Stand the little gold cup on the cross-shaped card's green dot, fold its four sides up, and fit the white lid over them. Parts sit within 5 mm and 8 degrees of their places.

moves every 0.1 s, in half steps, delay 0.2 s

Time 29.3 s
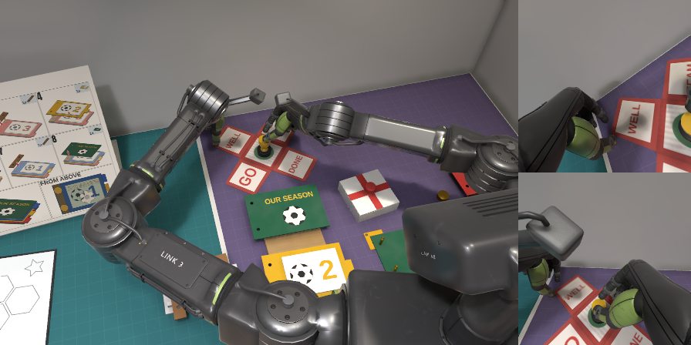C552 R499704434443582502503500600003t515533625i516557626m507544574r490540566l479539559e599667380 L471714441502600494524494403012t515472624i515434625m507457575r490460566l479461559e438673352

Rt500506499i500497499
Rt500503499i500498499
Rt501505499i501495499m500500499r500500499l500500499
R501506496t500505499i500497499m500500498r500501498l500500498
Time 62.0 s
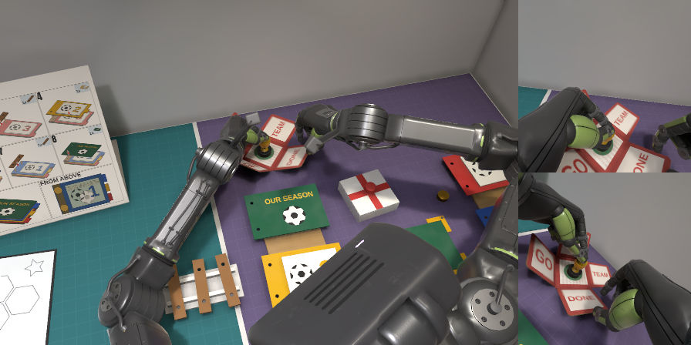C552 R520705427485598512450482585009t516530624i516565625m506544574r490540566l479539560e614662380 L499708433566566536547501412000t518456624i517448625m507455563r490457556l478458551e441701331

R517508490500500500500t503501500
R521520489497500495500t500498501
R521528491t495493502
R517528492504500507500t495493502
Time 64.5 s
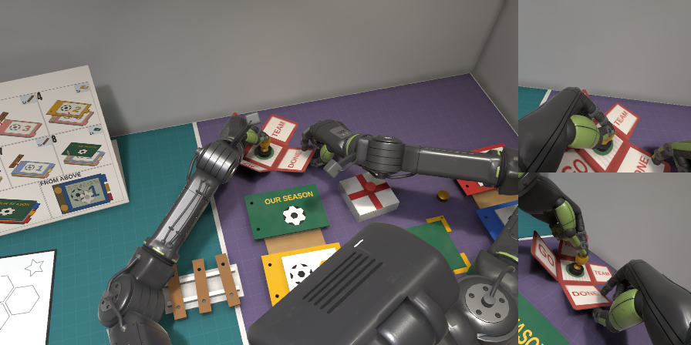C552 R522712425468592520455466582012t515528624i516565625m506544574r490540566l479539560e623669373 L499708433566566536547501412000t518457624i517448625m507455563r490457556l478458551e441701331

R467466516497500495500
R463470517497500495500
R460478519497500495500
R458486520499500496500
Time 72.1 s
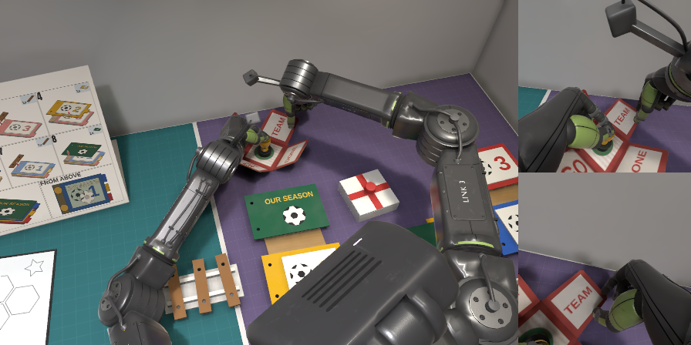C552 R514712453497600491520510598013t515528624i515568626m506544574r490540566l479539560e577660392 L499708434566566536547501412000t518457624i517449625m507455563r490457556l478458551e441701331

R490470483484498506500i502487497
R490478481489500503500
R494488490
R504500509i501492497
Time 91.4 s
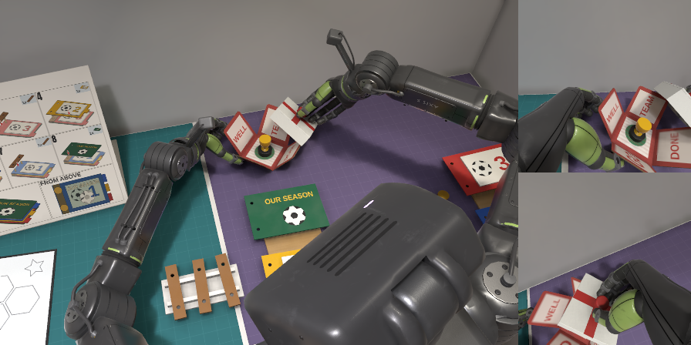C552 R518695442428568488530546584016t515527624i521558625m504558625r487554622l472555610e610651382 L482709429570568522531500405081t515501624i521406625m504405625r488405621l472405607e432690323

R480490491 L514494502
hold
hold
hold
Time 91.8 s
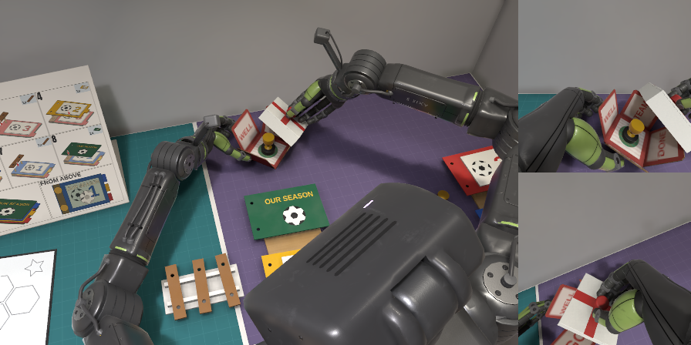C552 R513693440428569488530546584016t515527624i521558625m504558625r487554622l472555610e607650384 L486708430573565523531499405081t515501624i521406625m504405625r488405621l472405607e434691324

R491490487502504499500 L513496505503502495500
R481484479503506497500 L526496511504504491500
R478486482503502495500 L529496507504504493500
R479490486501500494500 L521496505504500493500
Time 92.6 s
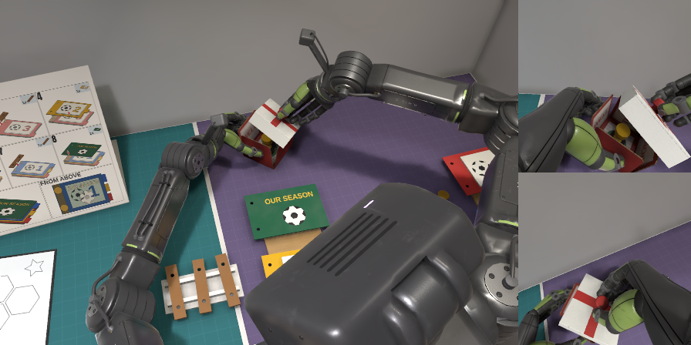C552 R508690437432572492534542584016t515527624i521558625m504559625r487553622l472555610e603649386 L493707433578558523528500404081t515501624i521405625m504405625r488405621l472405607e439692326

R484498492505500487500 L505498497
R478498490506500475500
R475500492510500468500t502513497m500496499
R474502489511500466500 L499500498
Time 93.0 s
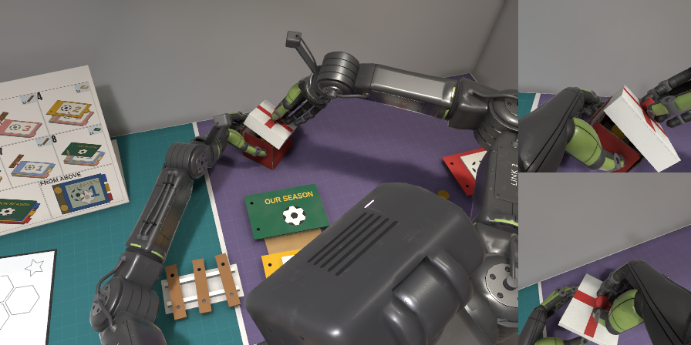C552 R505691436438578494538537585016t515528624i521559625m504559625r487553622l472555610e598647388 L495708433579557523528500404081t515501624i521405625m504405625r488405621l472405607e440693326

R476504490510500468500t502516496i500490497
R480502491509500471500t501518495i500490496m500496498 Li500502501
R489500495504500483500t501519494i499489496m500496498 Li501502501
R495500497501500494500 Li501503501
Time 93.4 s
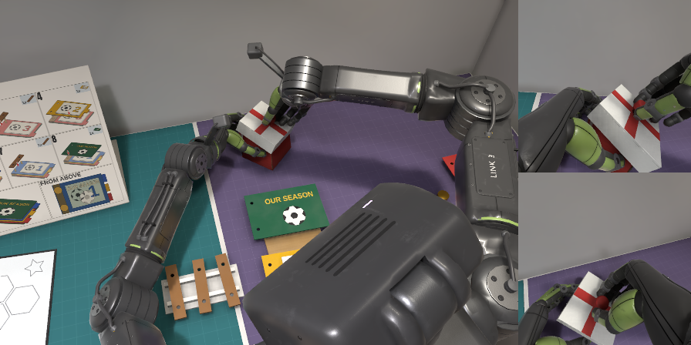C552 R501692435460592500545519587016t516527624i521558625m504558625r487553622l472555610e585643391 L494708433579557523529500404081t515501624i520404625m504405625r488405621l472405607e440693326

Rt501515496i499491497 L500498498
Rt501511497i500492497m501496499
hold
hold
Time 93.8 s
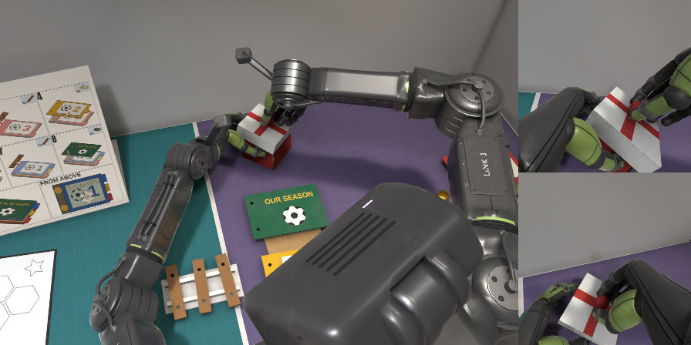C552 R500692435465594502546516587016t516528624i521559626m503559625r487553622l472555610e580641391 L495708434579557523528500404080t515501624i521406626m504405625r488405621l472405607e440693326

R497498497501500494500 L495498497t500503500i500497499m500497500r500496500l500496498
R495500497503500486500 L491498496t500511499i500487498m500488500r500488500l500493496
R491500496506500483500 L487498493
R491502494507500481500 L484496492l500494497
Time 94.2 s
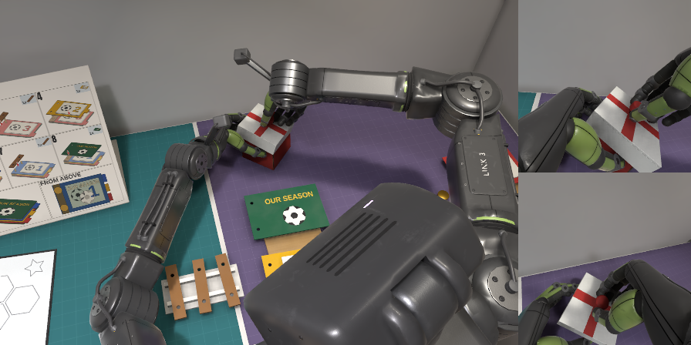C552 R500693434467595502546514588016t516528624i522559625m504559626r487553622l472555610e580641391 L494708433579557523529500404084t515503624i521405626m504403625r488403622l472405607e440693326

R493504494507502481500 L478494490i500499500l499494497
R493504496504500483500 L472492489l499494497
R495504497503500488500 L466486487e474492489
R499504498504500493500 L464482487
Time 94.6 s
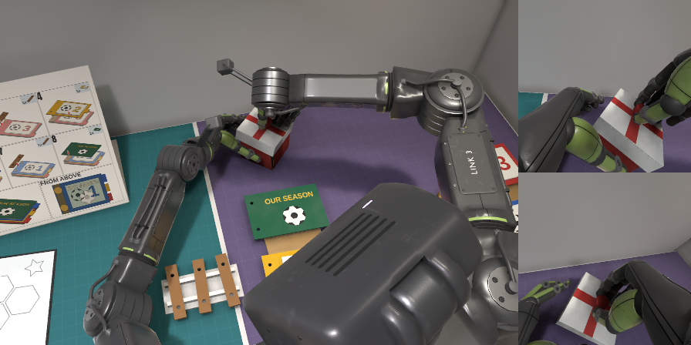C552 R499694434481598507548503588016t516528624i522559625m504559626r487553622l472555610e572640392 L490708432579557523529500404096t515512623i521394624m504393625r488394622l472398604e438693325

R500504498 L464480487
R499502496500500500500 L467480485
R499502498 L470482488
L476488490
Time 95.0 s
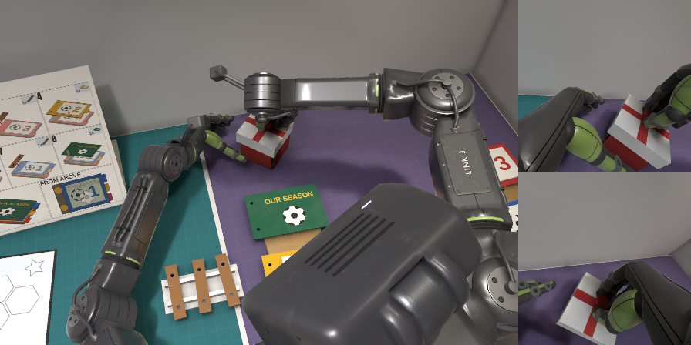C552 R498695434485599509548499588016t516528624i522559625m504559626r487553622l472555610e569640392 L482705430579557524529500404096t515512623i521395624m504393625r488394622l472396602e432692322

R500500498 L489492493
hold
hold
hold
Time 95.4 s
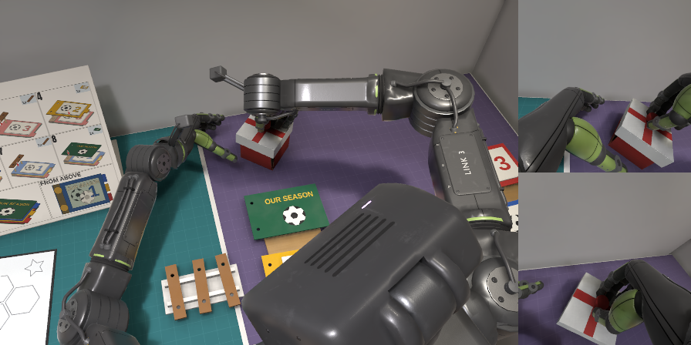C552 R498696434485599508548500588016t516528624i522559625m504559626r487553622l472555610e569640392 L478703428579557523529500404096t515512623i521395624m504393625r488394622l472395602e429691320

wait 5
R500500498
R500502498
R500504498
R500504498
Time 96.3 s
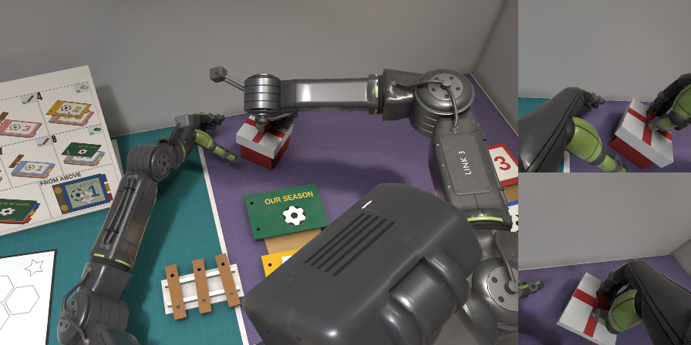C552 R498696434485599508548500588016t516528624i522559625m504559626r487553622l472555610e569640392 L478703428579557523529500404096t515512623i521395624m504393625r488394622l472395602e429691320

hold
Rt501514497i498491497m500495498
Rt501516496i498490497
Rt501518495i499489496m500494497
hold
Rt502518495
hold
R500502500
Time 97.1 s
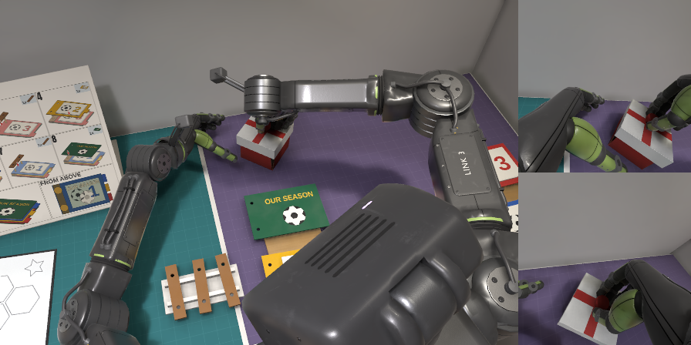C552 R498697434485599509548500588016t515528624i522558625m504558625r487553622l472555610e569641392 L478703428579557523529500404096t515512623i521395624m504393625r488394622l472395602e429691321

R500502502
R500502502
R501502502
R501502502
hold
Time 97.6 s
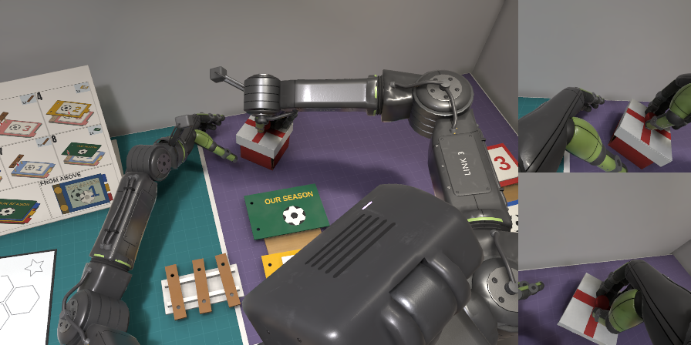C552 R498697435485599508548500588016t515528624i522558625m504558625r487553622l472555610e569641392 L478703428579557523529500404096t515512623i521395624m504393625r488394622l472395602e429691321

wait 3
R500498498t501509498i499495498m500497499
Rt500499500i500499500m500499500
R500500500t500498500i500502500m500502500r500502500l500502500
Rt500496500i500504500m500504500r500505500l500505500
Rt500491500i500512500m500515500r500517500l500515500 L500498498
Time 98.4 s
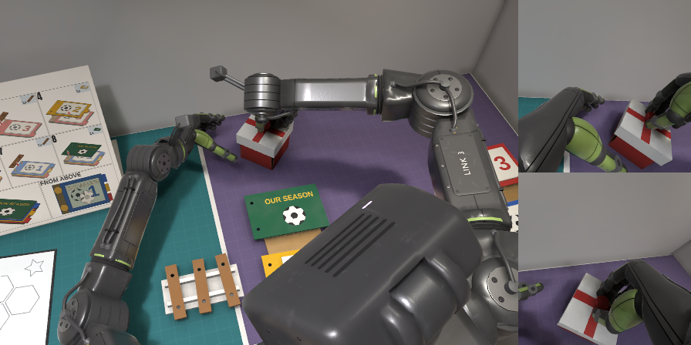C552 R498697435485599508548500588018t515526624i522559625m504559625r487553622l472555610e569641392 L478703429579557523529500404096t515512623i521395624m504393625r488394622l472395602e429691321

Rt500484500i500518500m500521500r500520500l500523500
Rt500490500i500516500m501520500
Rt500497500m501514499r500511500l501512499
Ri499503500m501508499
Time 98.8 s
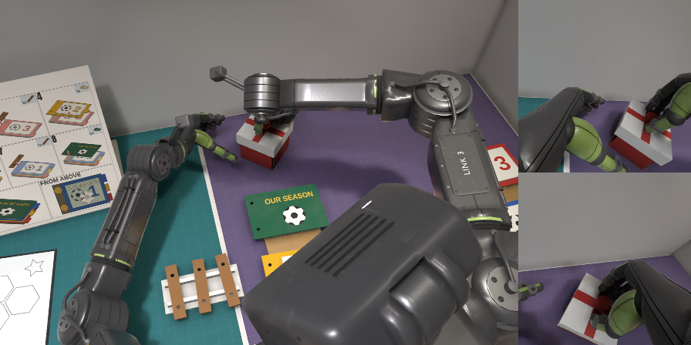C552 R498697435485599508548500588045t515514624i522573625m504575625r487571622l472574610e568641392 L478703429579557523529500404096t515512623i521395624m504393625r488394622l472395602e429691321

Rt500502500m500501500
Rm499496501
Rm499494501
hold
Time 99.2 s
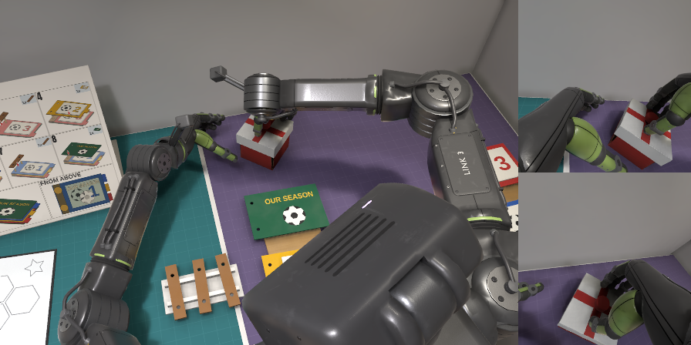C552 R498697435485599508548500588052t515514624i521579625m505584624r487579622l473581609e568641392 L478703429579557523529500404096t515512623i521395624m504393625r488394622l472395602e429691321

Rm500497500
R500492498m500498500
R500478498
R500462498
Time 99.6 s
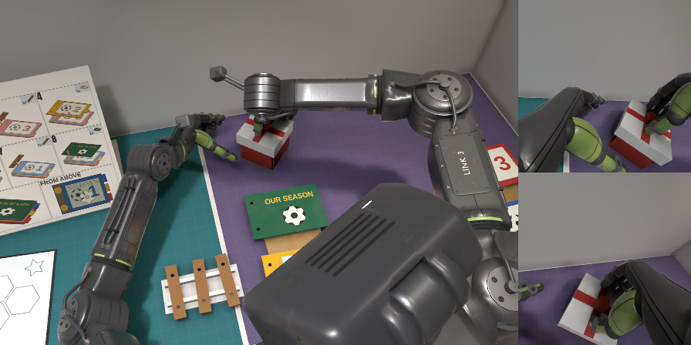C552 R498697435485599508548500588050t515514624i521579625m504579625r487579622l473581609e568641392 L478703429579557523528500404096t515512623i521395624m504393625r488394622l472395602e429691321

R500448498m500501500
R500442498
R501444496
R499450498
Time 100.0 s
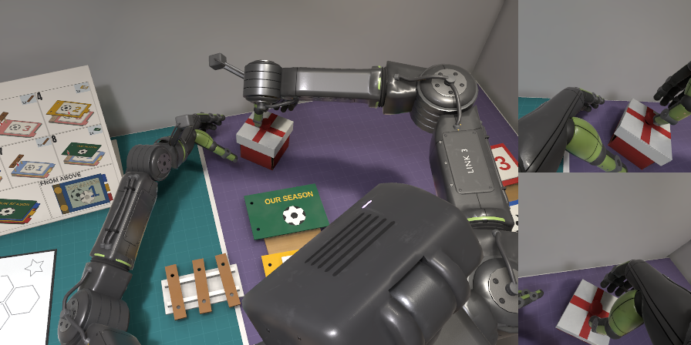C552 R498688436485599508548500588049t515514624i521579625m504578625r487579622l473581609e569637391 L478703429579557523528500404096t515512623i521395624m504393625r488394622l472395602e429691321

R499462498
R499476498
hold
hold
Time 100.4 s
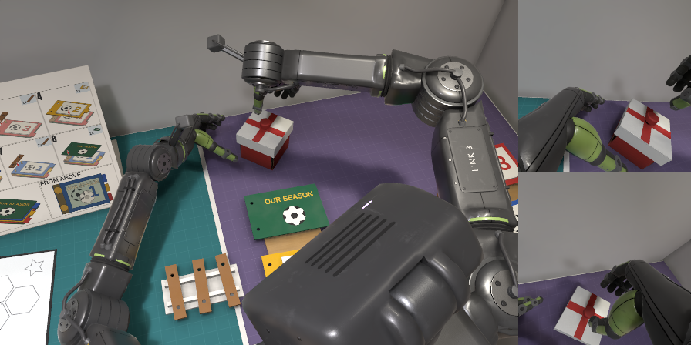C552 R498679435485599508548500588050t515514624i521579625m504579625r487579622l473581609e569633390 L478703429579557523529500404096t515512623i521395624m504393625r488394622l472395602e429691321

hold
hold
hold
R501498496
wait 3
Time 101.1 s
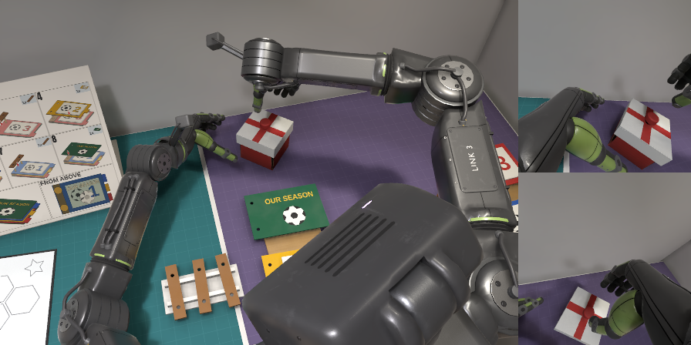C552 R498678435485599508548500588050t515514624i521579625m504579625r487579622l473581609e569632390 L478703429579557523529500404096t515512623i521395624m504393625r488394622l472395602e429691321

hold
hold
hold
hold
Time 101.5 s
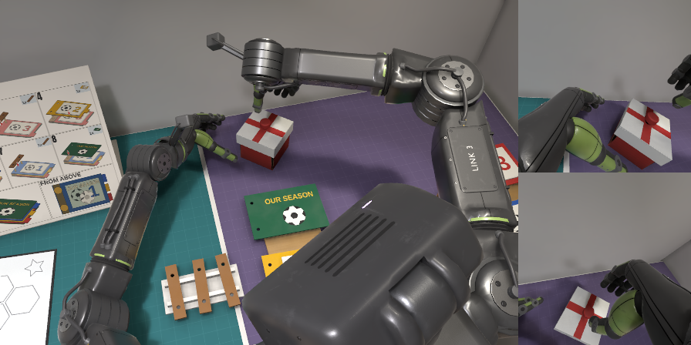C552 R498678435485599508548500588050t515514624i521579625m504579625r487579622l473581609e569632390 L478703429579557523529500404096t515512623i521395624m504393625r488394622l472395602e429691321

hold
hold
hold
hold
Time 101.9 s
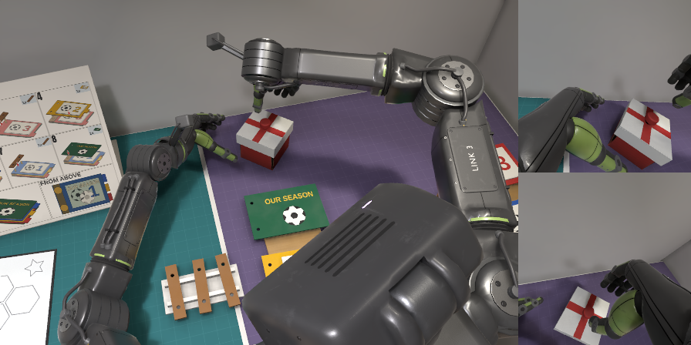C552 R498678435485599508548500588050t515514624i521579625m504579625r487579622l473581609e569632390 L478703429579557523529500404096t515512623i521395624m504393625r488394622l472395602e429691321

done
